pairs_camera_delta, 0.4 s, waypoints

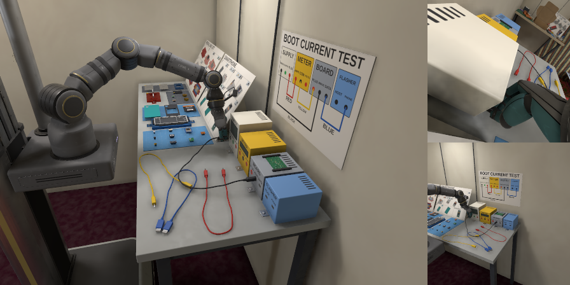R 42 -25 1042, 16 69 71, 2 71 -70, 6, tips 11 32 103, 17 50 105, 4 51 105. Base. Camera 541, 2 -87 -49

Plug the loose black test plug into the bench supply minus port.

position x=+12 y=-1 z=+3 rotation rx=-0.5 ry=+2.4 rz=+1.1 grip=-6 thumb thumb_x=+7 thumb_y=+28 thumb_z=-16 index index_x=+0 index_y=-21 index_z=-10 middle middle_x=+0 middle_y=-12 middle_z=-6 | base forward=+0 left=+0 turn_left=+0.0
